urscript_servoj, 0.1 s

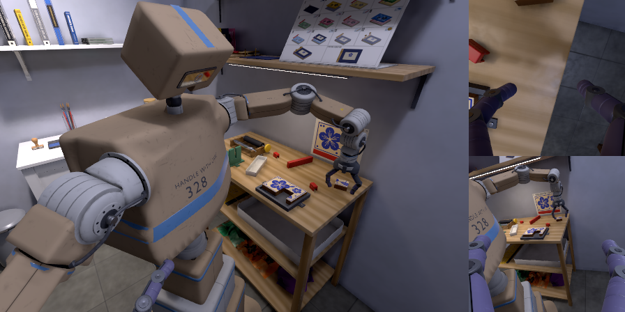R joints -9 57 53 115 -84 60 156, 263 -320 335, 20 98 -7, 95 -21 -25, 126, tips 0 -74 146, 0 74 147. L joints 103 32 -121 63 -74 12 -73, 487 412 83, 3 14 -99, 97 -24 0, 71, tips 0 44 146, 0 -44 147. Torso joints 503. Base. Camera 357 -455 634, -33 82 -46, 93 36 -1
servoj([-0.1656, 0.9976, 0.9257, 2.0062, -1.4669, 1.0395, 2.7219]) # right
rq_move(0) # right
set_thumb([0.000, -0.074, 0.146]) # right
set_index([0.000, 0.074, 0.147]) # right
servoj([1.7900, 0.5650, -2.1177, 1.1029, -1.2891, 0.2103, -1.2813]) # left
rq_move(112) # left
set_thumb([0.000, 0.044, 0.146]) # left
set_index([0.000, -0.044, 0.147]) # left
set_torso([0.503])
set_base([0.000, 0.000, 0.0000])

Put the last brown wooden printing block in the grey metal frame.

servoj([-0.1660, 0.9965, 0.9279, 2.0072, -1.4677, 1.0395, 2.7227]) # right
servoj([1.7902, 0.5625, -2.1273, 1.1021, -1.2894, 0.1931, -1.2806]) # left
rq_move(111) # left
set_thumb([0.000, 0.045, 0.146]) # left
set_index([0.000, -0.045, 0.147]) # left
set_base([0.000, 0.000, 0.0002])
